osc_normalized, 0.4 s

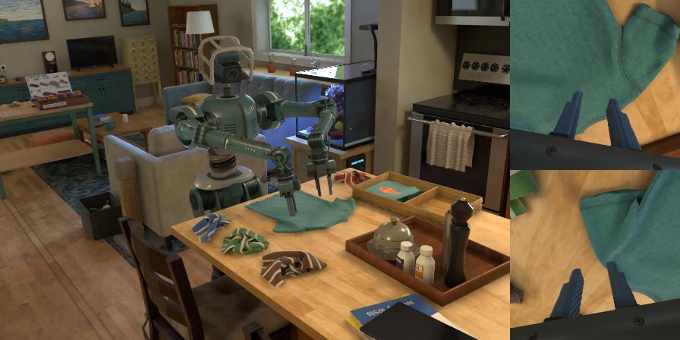R 640 -144 84, 23 5 -97, -67 73 -12, 32. L 582 70 82, 24 -2 -97, 68 72 15, 32. Base. Camera 1931 -1220 843, -77 55 -33, 59 80 -5

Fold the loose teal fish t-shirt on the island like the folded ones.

[-0.122, -0.112, 0.042, 0.091, 0.038, -0.349, 0.42, -0.310, -0.139, 0.060, -0.052, 0.054, 0.355, 0.41, 0.000, 0.000, 0.000]
